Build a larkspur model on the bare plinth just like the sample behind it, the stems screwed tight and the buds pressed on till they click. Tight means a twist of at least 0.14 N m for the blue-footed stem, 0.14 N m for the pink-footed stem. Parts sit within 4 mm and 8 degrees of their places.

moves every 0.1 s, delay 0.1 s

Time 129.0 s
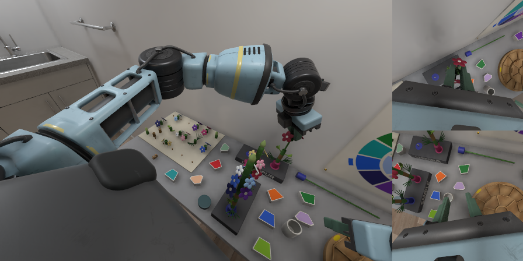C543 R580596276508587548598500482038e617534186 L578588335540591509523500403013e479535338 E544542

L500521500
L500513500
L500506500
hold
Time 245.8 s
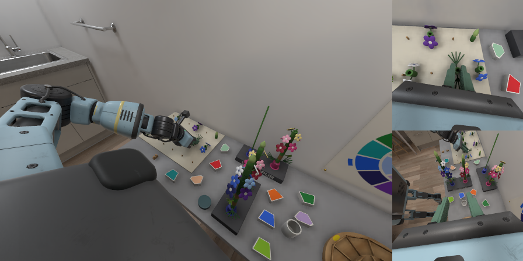C543 R575551275445573540561501580042e618545186 L498626370554574541561500420013e400554333 E544542

L509464496500505500500
L517464493500511500500
L524466490500516500500e508491506
L528467488500518500500
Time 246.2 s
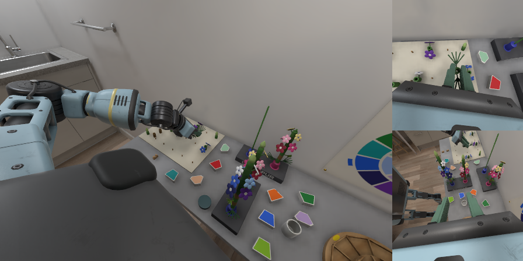C542 R575551275445573540561501580042e618545186 L504610368558574534551500414013e400549333 E544542

L528467488500518500500
L528469487499519500500
L528469487500519500500
L528469487500519500500
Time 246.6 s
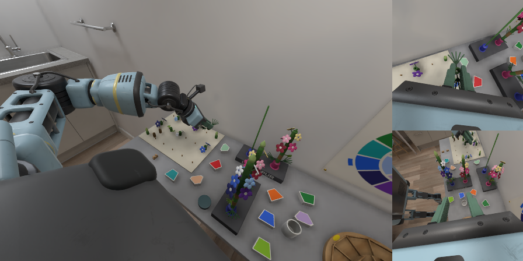C543 R575551275445573540561501580042e618545186 L516596362565574517525499403013e406547337 E544542

L528468487500518500500
L527469487500518500500
L526469487500519500500
L526469487500519500500
